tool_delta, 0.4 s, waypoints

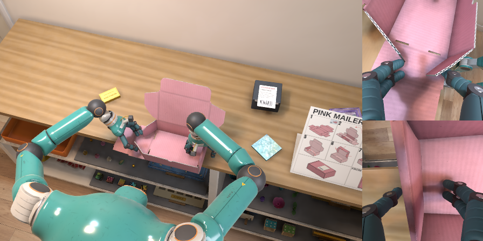R 32 1436 750, 10 99 -3, -95 10 29, 72, tips 0 -46 146, 12 44 146, -12 44 146. L -241 1420 807, 56 81 -16, -8 -14 -99, 65, tips 0 41 145, 12 -41 147, -12 -41 147. Base. Camera 1459, -3 84 54, 100 4 0

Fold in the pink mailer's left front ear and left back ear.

R500501511503501501510t500500500i500510500m500509501 L545497526501499523501t500500500i500500501m500500500 B500500500
